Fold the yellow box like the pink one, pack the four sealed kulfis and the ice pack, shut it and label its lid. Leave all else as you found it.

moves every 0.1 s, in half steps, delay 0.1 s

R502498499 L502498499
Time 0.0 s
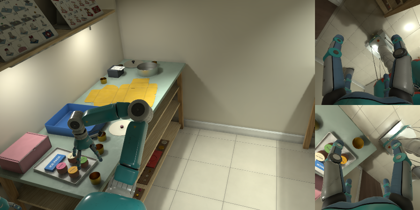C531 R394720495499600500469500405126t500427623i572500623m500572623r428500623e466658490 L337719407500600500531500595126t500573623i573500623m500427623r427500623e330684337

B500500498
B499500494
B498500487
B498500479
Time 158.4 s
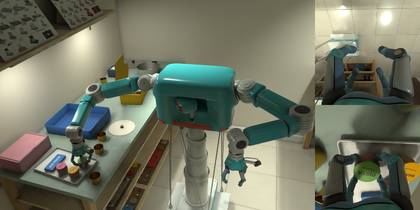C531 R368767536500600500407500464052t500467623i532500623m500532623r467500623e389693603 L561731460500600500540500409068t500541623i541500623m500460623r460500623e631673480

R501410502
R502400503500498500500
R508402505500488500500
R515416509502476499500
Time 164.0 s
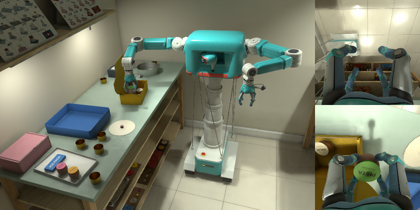C531 R429738693501600500419500441052t500467623i532500623m500532623r467500623e444675764 L617731615500600500541500409068t500541623i541500623m500460623r460500623e687673635

R492502591i484497494m499484495r517497494
R490504599500502500500i484497495m499484495r517497495
R488504600i484497495m499484495r517497495
R488504600i484497495m499484495r517497495
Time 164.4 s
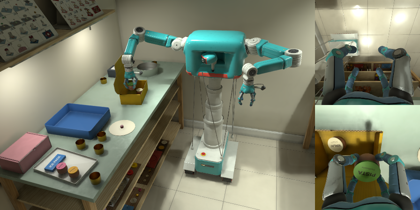C531 R426739711500600500419500441052t500467623i532500623m500532623r467500623e449657775 L617731615500600500541500409068t500541623i541500623m500460623r460500623e687673635

R487502599i484497495m499484495r517497495
R487516591500502500500i484497495m499484495r517497495
R490536577i484497495m499484495r517497495
R494560554i484497495m499485495r517497495
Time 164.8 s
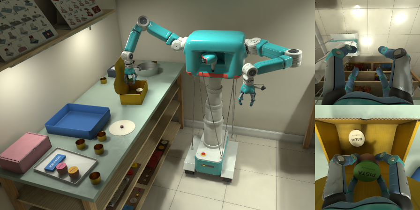C531 R424741732500600499419500442052t500467623i532500623m500532623r467500623e457640776 L617731615500600500541500409068t500541623i541500623m500460623r460500623e687673635

R497576525i484497495m499485495r517497495
R500582507i484497495m499485495r517497495
R500578500i484497495m499484495r517497495
R500562500i484497495m499484495r517497495
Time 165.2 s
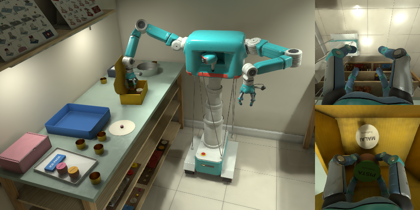C531 R423757739500600500419500442052t500467623i532500623m500532623r467500623e453648777 L617731615500600500541500409068t500541623i541500623m500460623r460500623e687673635

R500542500i484497495m499485495r517497495
R500522500i484497495m499485495r517497495
Ri484497495m499485496r517497495
Ri484497495m499485496r517497495
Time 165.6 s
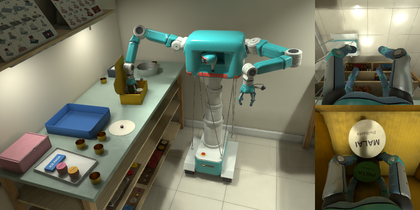C531 R423767739500600500419500442052t500467623i532500623m500532623r467500623e450658777 L617731615500600500541500409068t500541623i541500623m500460623r460500623e687673635

Ri484497495m499485496r517497495
R500498500i484497495m499485495r517497495
Ri484497495m499485495r517497495
Ri484497495m499485495r517497494
Ri484497495m499485496r517497495
Ri484497495m499485496r517497495
Ri484497495m499485496r517497495
Ri484497495m499485496r517497495
Ri484497495m498485496r517497495
Ri484497495m498485496r517497495
Rt500508498i490498497m499490497r512498497
Rt500502500i497499500m500498500r503499500
R501500502t500499500i501500500m500501500r499500500
Rt500498500i502500500m500502500r498500500
Rt500497500i503500500m500503500r497500500
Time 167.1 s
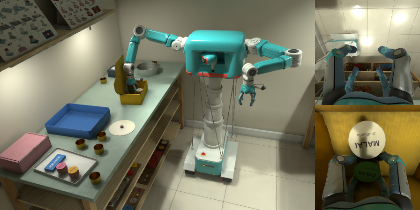C531 R423767739500600500419500442055t500465623i533500623m500534623r465500623e450658777 L617731615500600500541500409068t500541623i541500623m500460623r460500623e687673635

Rt500495500i506500500m500506500r495500500
Ri506500500m500506500
Rt500497500
hold
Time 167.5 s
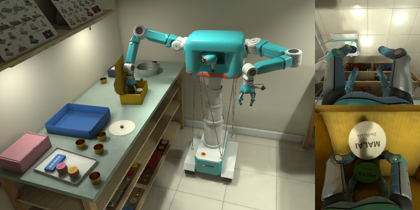C531 R423767739500600500419500442065t500461623i539500623m500539623r461500623e450658777 L617731615500600500541500409068t500541623i541500623m500460623r460500623e687673635

Rt500499500r499500500
R500488500
R501458502
R500424500
R501400497
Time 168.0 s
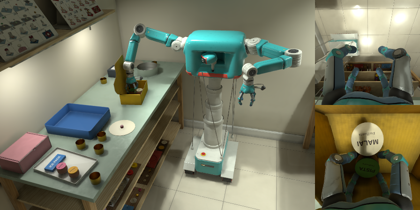C531 R423762739500600500419500442068t500460623i540500623m500540623r460500623e451655777 L617731615500600500541500409068t500541623i541500623m500460623r460500623e687673635

R502400485
R499426451500504500500
R499454413
R496476393502506499500
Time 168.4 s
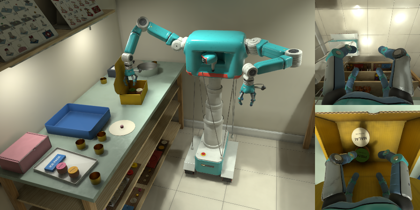C531 R423744731500600500418500443068t500460623i540500623m500540623r460500623e456642776 L617731615500600500541500409068t500541623i541500623m500460623r460500623e687673635

R495484389500508500500
R495486392498508501500
R495486399498506501500
R497488417500504500500
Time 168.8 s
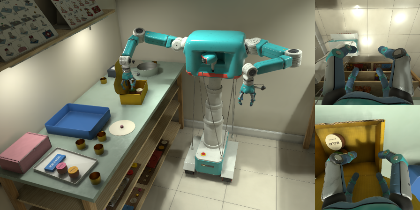C531 R422741708500600499415500448068t500460623i540500623m500540623r460500623e448662774 L617731615500600500541500409068t500541623i541500623m500460623r460500623e687673635

R500490441
R502494473501502502500
hold
hold
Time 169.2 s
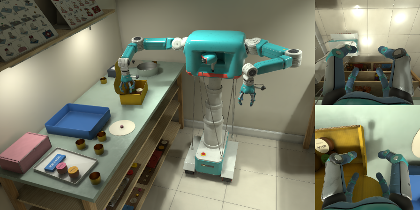C531 R422740697500600500414500450068t500460623i540500623m500540623r460500623e444676766 L617731615500600500541500409068t500541623i541500623m500460623r460500623e687673635

hold
hold
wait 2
R502500503
hold
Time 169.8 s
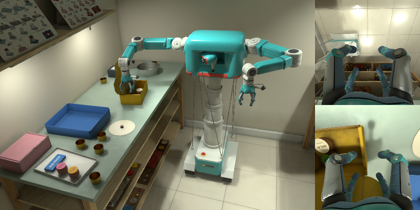C531 R422740697500600500414500449068t500460623i540500623m500540623r460500623e444676766 L617731615500600500541500409068t500541623i541500623m500460623r460500623e687673635

hold
hold
hold
B504500500
B510500500
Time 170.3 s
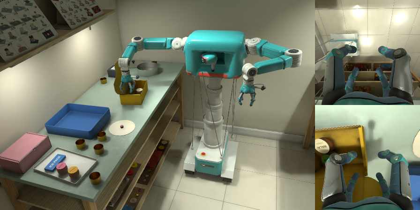C531 R422740698500600500414500449068t500460623i540500623m500540623r460500623e444676766 L617731615500600500541500409068t500541623i541500623m500460623r460500623e687673635

B517500500
B523500500
R499498498 B529500500
B535500500
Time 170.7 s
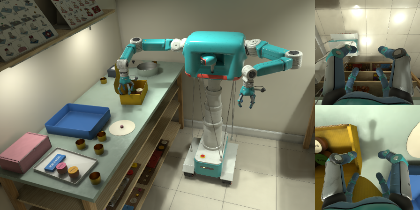C531 R419740690500600500414500449068t500460623i540500623m500540623r460500623e442676760 L614731607500600500541500409068t500541623i541500623m500460623r460500623e684673629

B540500501
B546500501
B551500501
B556500501
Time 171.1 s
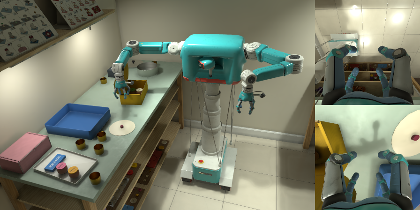C531 R413740673500600500414500449068t500460623i540500623m500540623r460500623e436676744 L608731590500600500541500409068t500541623i541500623m500460623r460500623e679673613

B560500501
B563500501
B567500501
B570500502
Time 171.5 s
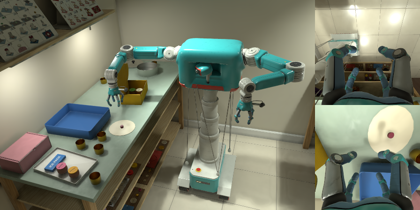C531 R404740648500600500414500449068t500460623i540500623m500540623r460500623e427676720 L599731565500600500541500409068t500541623i541500623m500460623r460500623e670673589

B572500502
B573501502
B573501501
B574501499
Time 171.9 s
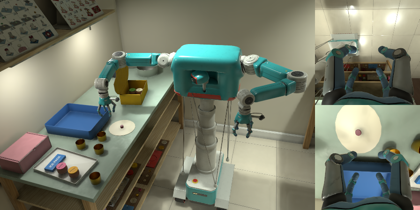C531 R394740617500600500414500449068t500460623i540500623m500540623r460500623e417676690 L589731536500600500542500409068t500541623i541500623m500460623r460500623e660673560

B574500498
B573500498
B572500498
B570500498
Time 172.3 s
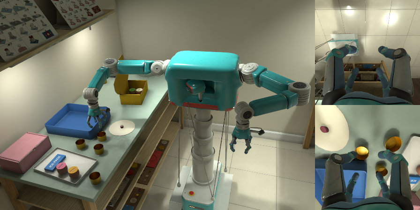C531 R383740587500600500414500449068t500460623i540500623m500540623r460500623e406676660 L579731506500600500542500409068t500541623i541500623m500460623r460500623e650673531

B567500499
B564500499
B561500499
B557500499
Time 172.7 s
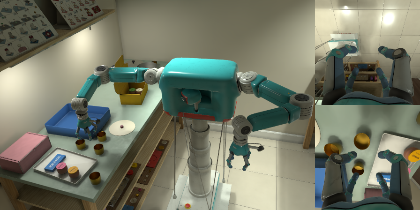C531 R374740560500600500414500449068t500460623i540500623m500540623r460500623e397676632 L570731479500600500542500409068t500541623i541500623m500460623r460500623e641673503

B552500499
B547500499
B542500499
B536500500
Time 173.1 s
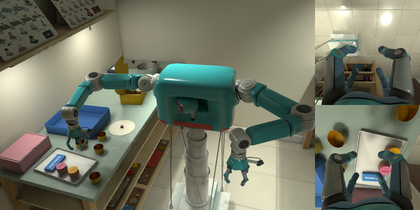C531 R367740540500600500414500449068t500460623i540500623m500540623r460500623e389676611 L563731459500600500542500409068t500541623i541500623m500460623r460500623e633673482

B531500500
B525500500
B518500500
B511500500
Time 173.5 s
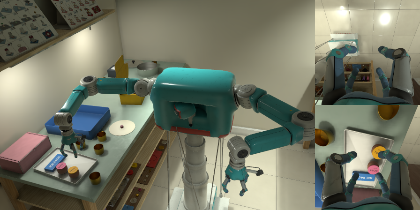C531 R363740528500600500414500449068t500460623i540500623m500540623r460500623e385676598 L559731447500600500542500409068t500541623i541500623m500460623r460500623e629673469

hold
hold
hold
hold
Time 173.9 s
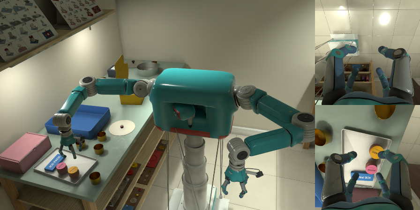C531 R362740527500600500414500449068t500460623i540500623m500540623r460500623e384676595 L558731446500600500541500409068t500541623i541500623m500460623r460500623e628673466

R500498500
hold
hold
R474504505
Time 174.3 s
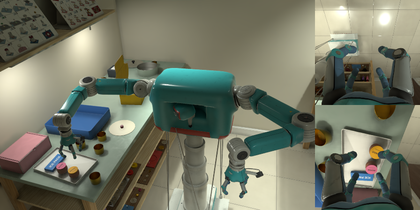C531 R362740527500600500414500449068t500460623i540500623m500540623r460500623e384676595 L558731445500600500542500409068t500541623i541500623m500460623r460500623e628673466

R445512507
R424518508
R417518508
R431514506
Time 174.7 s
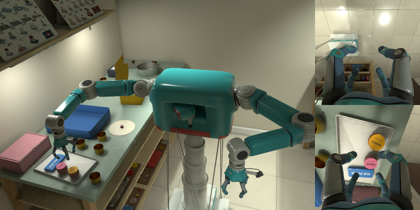C531 R350743528500600500414500449068t500460623i540500623m500540623r460500623e384680593 L558731445500600500541500409068t500541623i541500623m500460623r460500623e628673466

R449508506
R474504505
R492500503
hold
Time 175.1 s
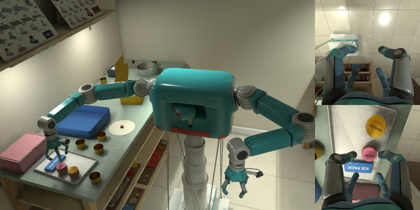C531 R341745529500600500414501449068t500460623i540500623m500540623r460500623e383684588 L558731445500600500541500409068t500541623i541500623m500460623r460500623e628673466

hold
hold
hold
R500496500
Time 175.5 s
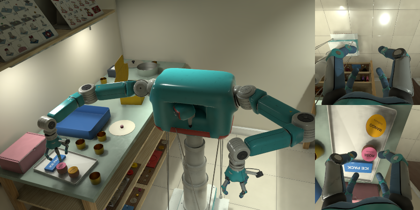C531 R341745529500600500414500449068t500460623i540500623m500540623r460500623e383684588 L558731445500600500542500409068t500541623i541500623m500460623r460500623e628673466

hold
hold
hold
R498524494498492501500
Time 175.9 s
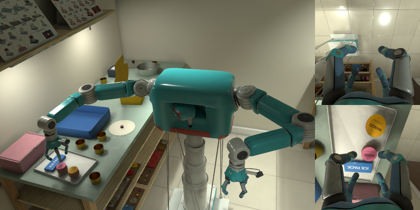C531 R341745529500600500414500449068t500460623i540500623m500540623r460500623e383684587 L558731445500600500542500409068t500541623i541500623m500460623r460500623e628673466

R496554490498486501500
R497574492500488500500
R498578497498494501500
R500568500
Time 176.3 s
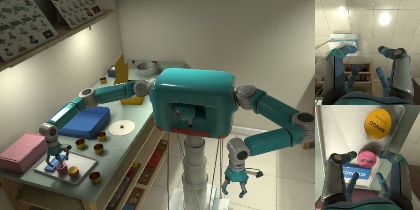C531 R340757527500600500418500442068t500460623i540500623m500540623r460500623e384690585 L558731445500600500541500409068t500541623i541500623m500460623r460500623e628673466

R501550502
R501526502500500500500
hold
hold
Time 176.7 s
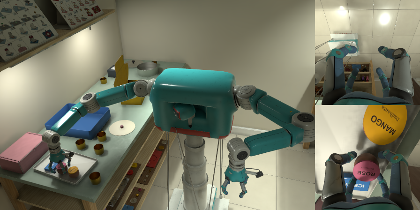C531 R340767527500600500418499442068t500460623i540500623m500540623r460500623e385696583 L558731445500600500542500409068t500541623i541500623m500460623r460500623e628673466

hold
hold
Rt500504500i496500500m500496500r504500500
Rt500505500i495500500m500495500r505500500
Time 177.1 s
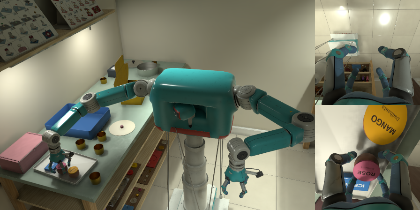C531 R341767527500600500418499442067t500460623i540500623m500540623r460500623e385696583 L558731445500600500542500409068t500541623i541500623m500460623r460500623e628673466

Rt500505500m500495500r505500500
Rt500505500i495500500m500495500r505500500
Rt500505500i495500500m500495500r505500500
R500498500t500499500i495500500m500495500r500500501
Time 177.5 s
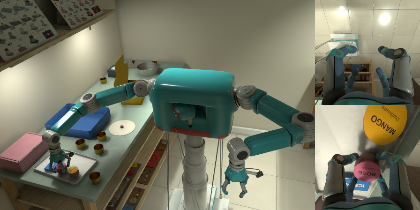C531 R341767527500600500419499442056t500465623i534500623m500535623r465500623e385696583 L558731445500600500542500409068t500541623i541500623m500460623r460500623e628673466

Rt500502500i499500500m500498500r502500500
Rt500507498i493500498m500492498r509500498
R501498502t500512497i487500496m500486496r516500495
Rt500513496i483500495m500483494r519500494
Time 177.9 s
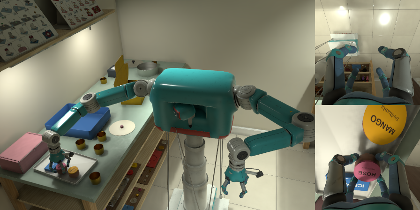C531 R340767527500600500419499442054t500466623i533500623m500533623r466500624e385696583 L558731445500600500542500409068t500541623i541500623m500460623r460500623e628673466

hold
hold
R501470502
R501440502
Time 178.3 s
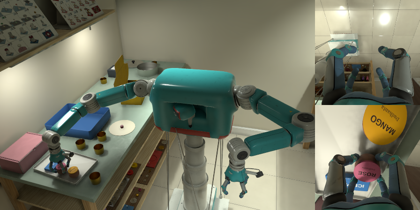C531 R341767527500600500419500442052t500467623i532500623m500532623r467500623e385696583 L558731445500600500542500409068t500541623i541500623m500460623r460500623e628673466

R501416502
R503406501
R517406496
R538418492e497452521
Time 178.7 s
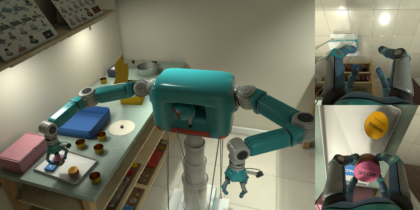C531 R341749527499600499418499442052t500467623i532500623m500532623r467500623e384689586 L558731445500600500542500409068t500541623i541500623m500460623r460500623e628673466

R562442486502500499500e500458522
R582466480
R590482478
R584486479
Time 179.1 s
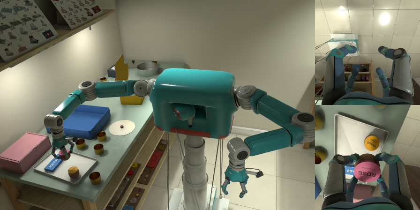C531 R355739523499600500419499442052t500467623i532500623m500532623r467500623e383680590 L558731445500600500542500409068t500541623i541500623m500460623r460500623e628673466

R567488483502498499500
R549490488
R526494493499500498500
R509496499
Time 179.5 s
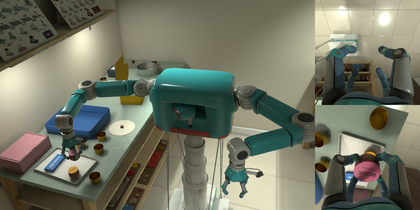C531 R368737519500600501419500441052t500467623i532500623m500532623r467500623e383679590 L558731445500600500542500409068t500541623i541500623m500460623r460500623e628673466

hold
hold
hold
B497500499
